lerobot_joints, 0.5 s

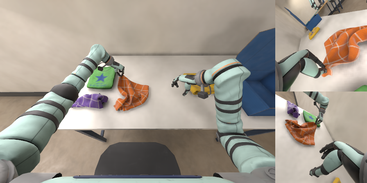R joints 29 33 3 134 104 -137 59, 412 -210 187, 0 0 -100, 82 57 0, 48, tips 12 6 105, 17 75 106, 3 57 100. L joints 65 25 -27 49 107 -97 -37, 612 121 87, 0 0 -100, -9 100 0, 0, tips 12 -33 104, 14 -44 105, 5 -38 53. Torso joints 249. Base. Head 0 48. Camera 133 -1 565, 58 0 -82, 0 -100 0
{"right_j1.pos": 28.6, "right_j2.pos": 32.6, "right_j3.pos": 2.6, "right_j4.pos": 133.9, "right_j5.pos": 103.7, "right_j6.pos": -136.9, "right_j7.pos": 58.7, "right_grip.pos": 59, "right_thumb_x.pos": 12.2, "right_thumb_y.pos": 5.5, "right_thumb_z.pos": 105.5, "right_index_x.pos": 16.6, "right_index_y.pos": 74.8, "right_index_z.pos": 106.5, "right_middle_x.pos": 3.1, "right_middle_y.pos": 56.5, "right_middle_z.pos": 99.6, "left_j1.pos": 65.3, "left_j2.pos": 25.2, "left_j3.pos": -27.1, "left_j4.pos": 48.8, "left_j5.pos": 107.3, "left_j6.pos": -97.1, "left_j7.pos": -36.8, "left_grip.pos": 0, "left_thumb_x.pos": 12.5, "left_thumb_y.pos": -33.2, "left_thumb_z.pos": 103.6, "left_index_x.pos": 13.9, "left_index_y.pos": -44.4, "left_index_z.pos": 104.6, "left_middle_x.pos": 5.5, "left_middle_y.pos": -37.8, "left_middle_z.pos": 52.8, "t1.pos": 249.3, "forward.pos": 0.0, "left.pos": 0.0, "turn_left.pos": 0.0, "pan.pos": 0.0, "tilt.pos": 47.9}

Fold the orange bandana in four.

{"right_j1.pos": 28.6, "right_j2.pos": 32.6, "right_j3.pos": 2.6, "right_j4.pos": 133.9, "right_j5.pos": 103.7, "right_j6.pos": -136.9, "right_j7.pos": 58.7, "right_grip.pos": 75, "right_thumb_x.pos": 12.2, "right_thumb_y.pos": -10.5, "right_thumb_z.pos": 103.5, "right_index_x.pos": 12.6, "right_index_y.pos": 88.8, "right_index_z.pos": 104.5, "right_middle_x.pos": 4.9, "right_middle_y.pos": 36.6, "right_middle_z.pos": 62.0, "left_j1.pos": 65.4, "left_j2.pos": 25.2, "left_j3.pos": -27.1, "left_j4.pos": 48.7, "left_j5.pos": 107.3, "left_j6.pos": -97.1, "left_j7.pos": -36.8, "left_grip.pos": 0, "left_thumb_x.pos": 17.2, "left_thumb_y.pos": -64.1, "left_thumb_z.pos": 86.0, "left_index_x.pos": 20.7, "left_index_y.pos": -14.7, "left_index_z.pos": 84.6, "left_middle_x.pos": 5.4, "left_middle_y.pos": -37.8, "left_middle_z.pos": 52.7, "t1.pos": 249.3, "forward.pos": -0.1, "left.pos": 0.1, "turn_left.pos": 0.0, "pan.pos": 0.0, "tilt.pos": 47.9}
